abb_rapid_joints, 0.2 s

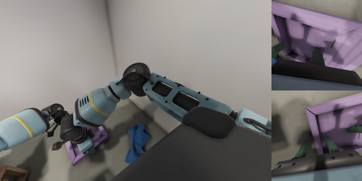R joints 113 -3 -118 85 95 -62 -14, 428 63 48, 1 0 -100, 98 17 1, 56. L joints 101 13 -113 50 -54 67 -54, 559 87 16, -24 -32 -92, 95 12 -29, 0. Torso joints 458. Base. Camera 149 -46 583, 64 -42 -65, -55 -84 0
T_ROB_R: MoveAbsJ [112.6,-3.1,-118.0,84.5,95.1,-62.2,-14.1], vmax, fine, tool0;
T_ROB_R: g_MoveTo 55.6;
T_ROB_L: MoveAbsJ [101.0,12.8,-113.4,50.2,-54.4,67.0,-54.0], vmax, fine, tool0;
T_ROB_L: g_MoveTo 0.0;
Set_torso [457.8];
Set_base [0.0,0.0,0.0];

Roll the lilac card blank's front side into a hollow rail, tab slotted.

T_ROB_R: MoveAbsJ [112.8,-2.9,-117.9,84.5,95.1,-62.2,-13.3], vmax, fine, tool0;
T_ROB_L: MoveAbsJ [100.2,12.3,-113.5,49.5,-54.7,66.4,-54.7], vmax, fine, tool0;
T_ROB_L: g_MoveTo 0.4;
Set_torso [456.8];
